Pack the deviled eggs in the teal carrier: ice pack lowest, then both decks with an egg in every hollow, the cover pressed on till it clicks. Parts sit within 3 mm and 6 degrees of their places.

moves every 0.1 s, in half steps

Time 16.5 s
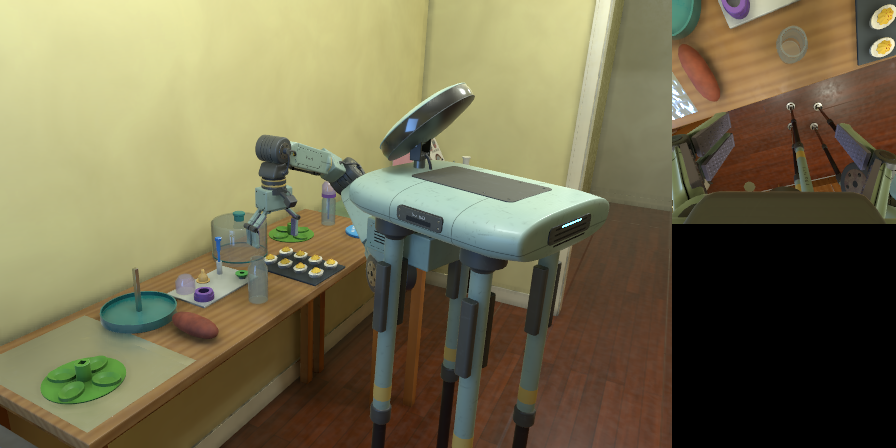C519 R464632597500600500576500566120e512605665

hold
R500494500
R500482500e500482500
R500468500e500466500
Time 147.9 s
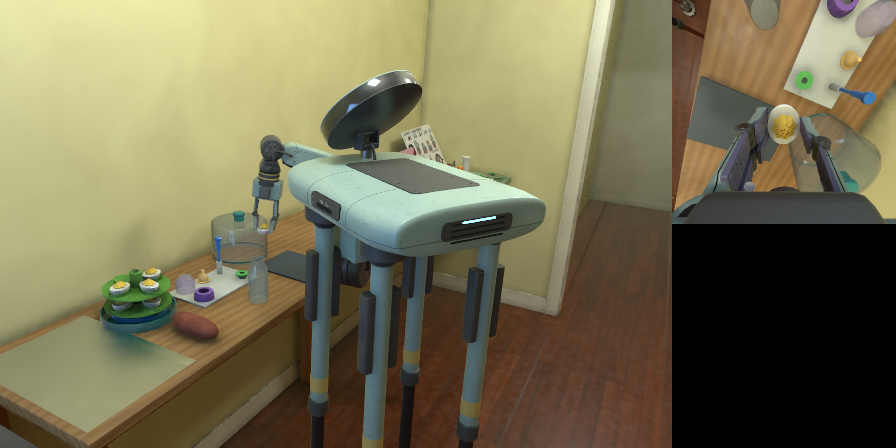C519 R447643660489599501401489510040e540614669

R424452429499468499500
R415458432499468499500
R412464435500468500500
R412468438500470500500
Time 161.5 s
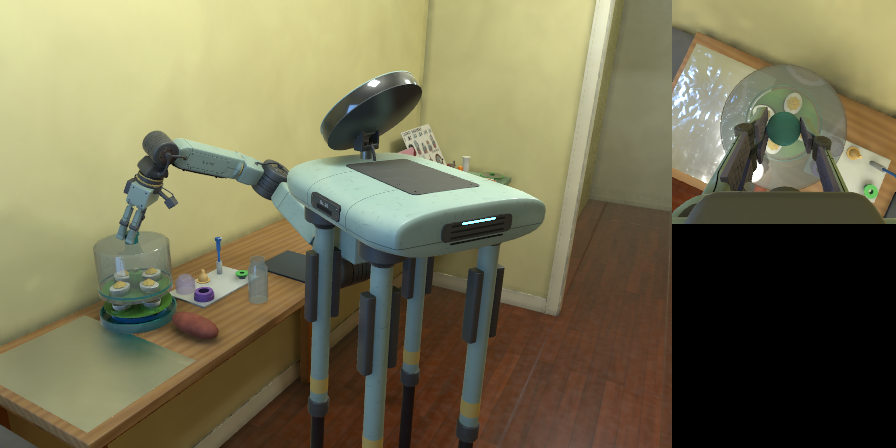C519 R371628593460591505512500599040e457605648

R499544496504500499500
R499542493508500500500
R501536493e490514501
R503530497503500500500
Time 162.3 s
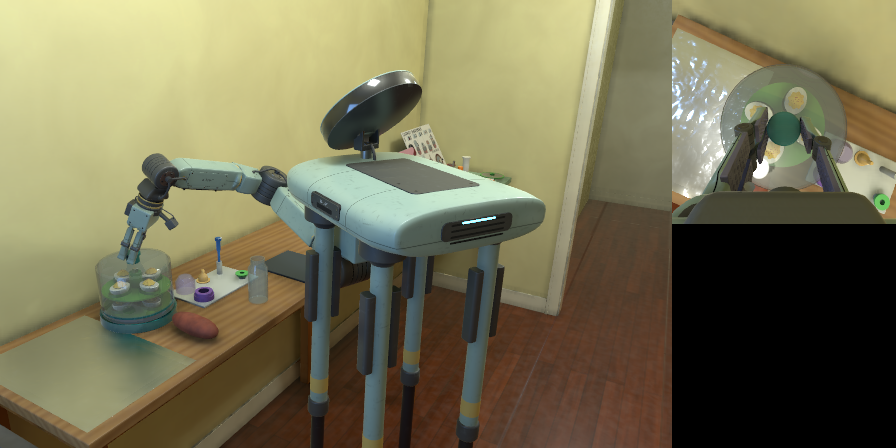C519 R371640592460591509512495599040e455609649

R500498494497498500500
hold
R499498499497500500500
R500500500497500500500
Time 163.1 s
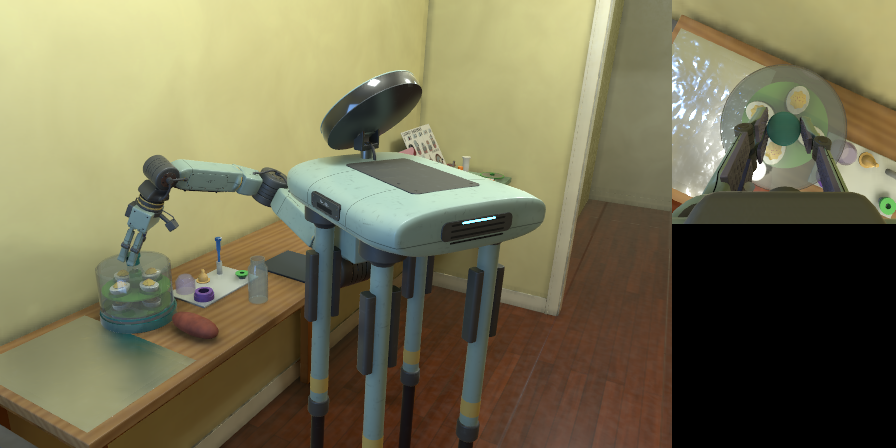C519 R371641592460591506511499599040e456611651

hold
R501500504
hold
hold
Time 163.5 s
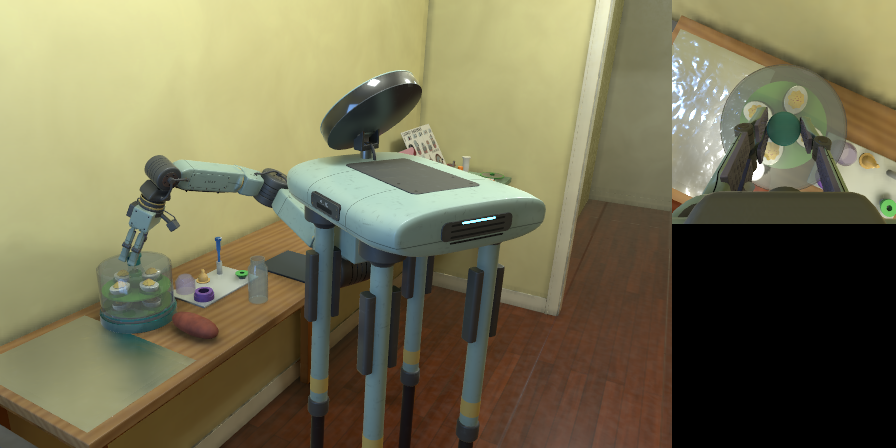C519 R371642593460591505512499599040e456611652

R500508500
R500516500
R500522500
R500526500
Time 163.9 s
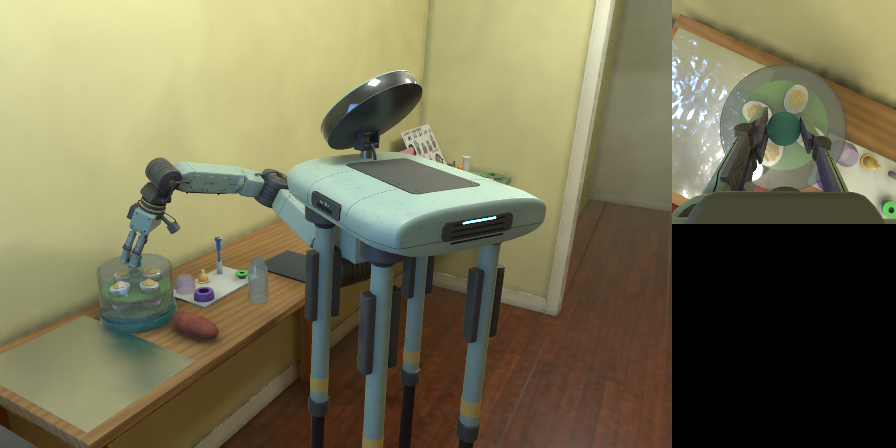C519 R371643593459591506512499599040e457612652

R499534501
R499540501
R497542503
hold
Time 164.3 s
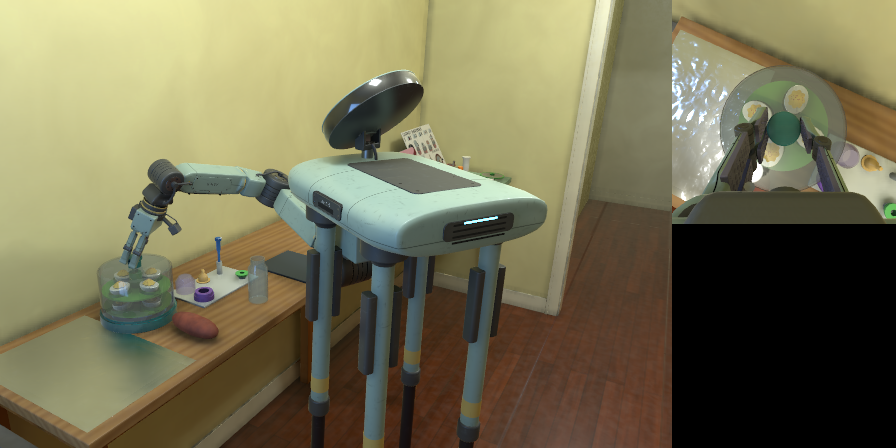C519 R371643593457590506512499599040e457612653

hold
R496532501
R496522501
R496514501
R496508501499500496526
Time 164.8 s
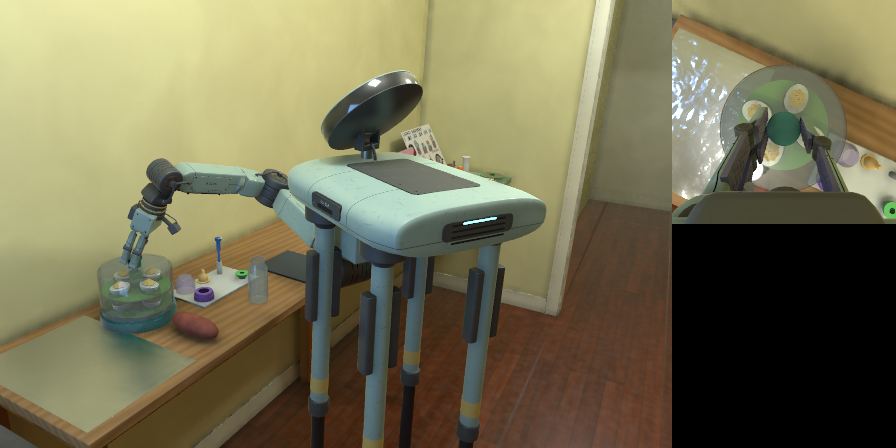C519 R371643593459591506511499599040e457612652

hold
hold
hold
hold
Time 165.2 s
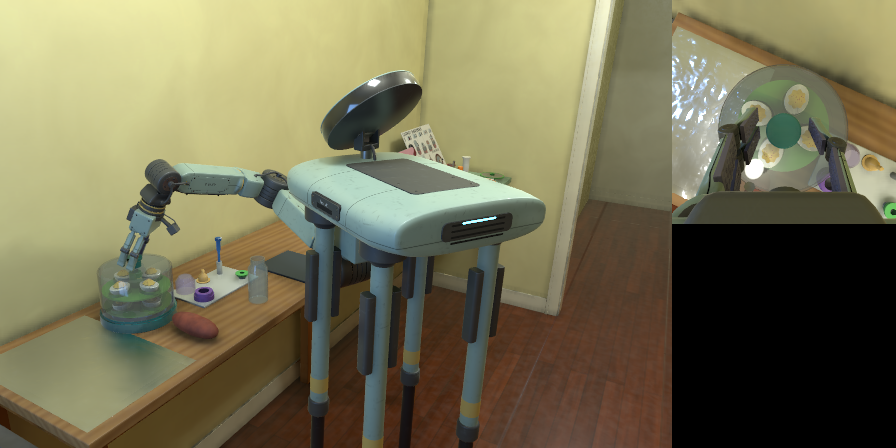C519 R371644593459591505511499599066e456612652

R500500500
R500496500
R500478500
R500454500
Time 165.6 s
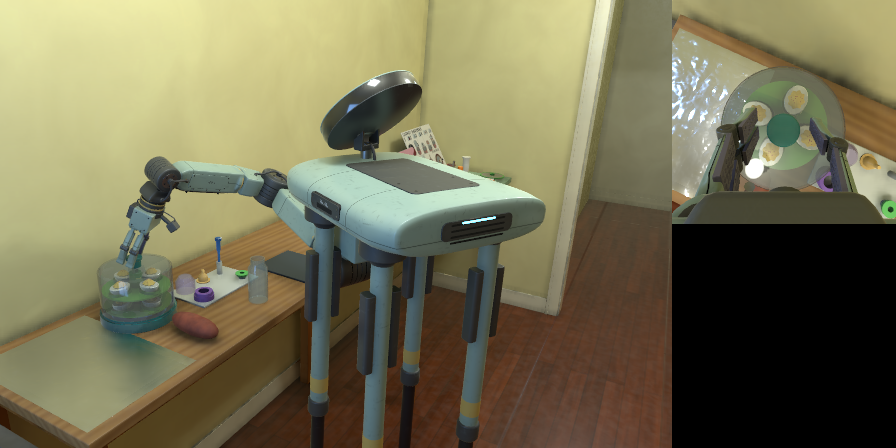C519 R371641593460591505512499599066e456611652

R500428500
R500410500
R500404500
R501412499
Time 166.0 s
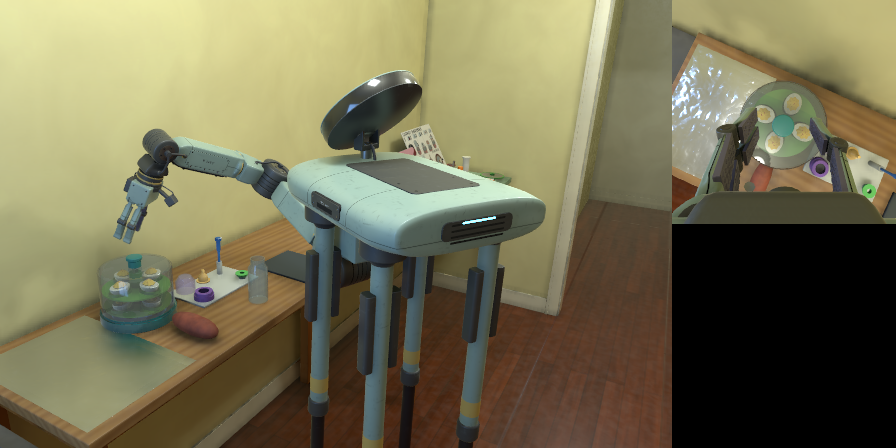C519 R371625593460591505511500599066e457603647

R500430500
R499454501
R500480500
R500494500
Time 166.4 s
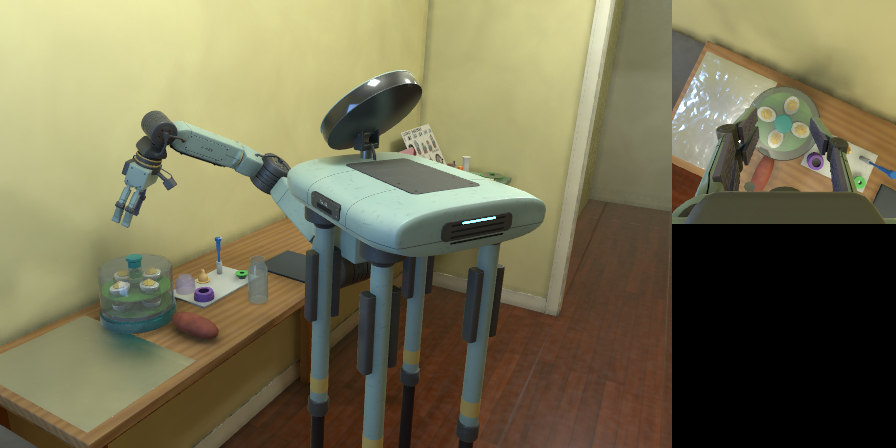C519 R371614593460591505511500599066e457598643

R500500500
hold
hold
hold
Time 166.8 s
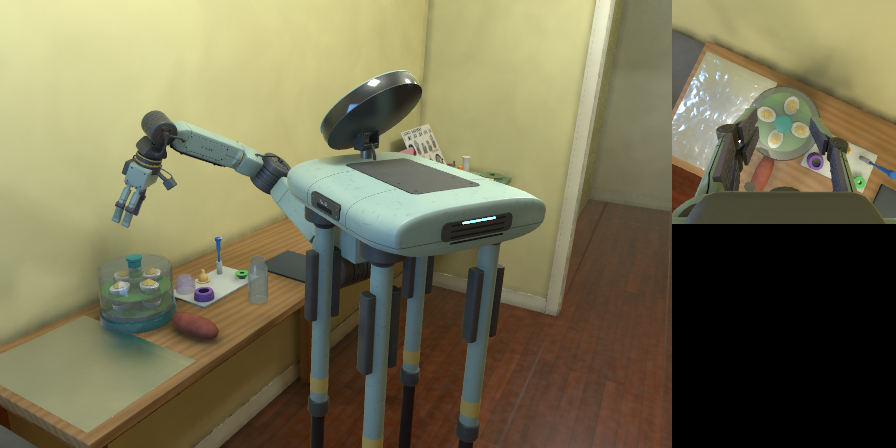C519 R371614593460591505511499599066e457598643

hold
hold
hold
hold
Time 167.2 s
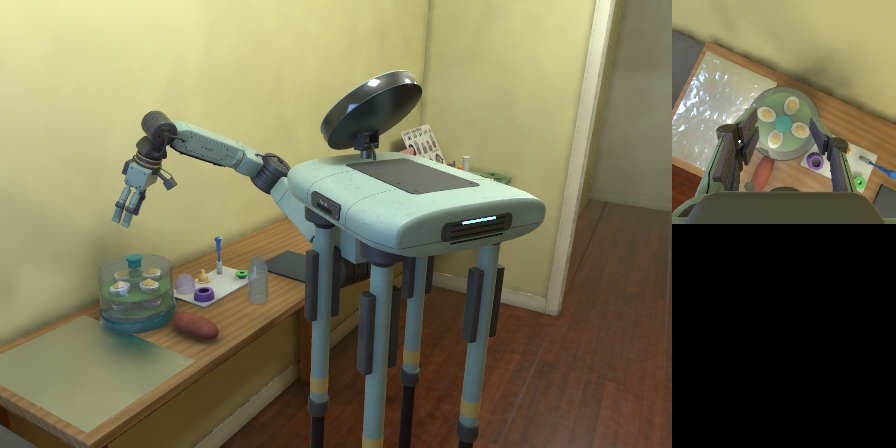C519 R371614593460591505512499599066e457598643

done
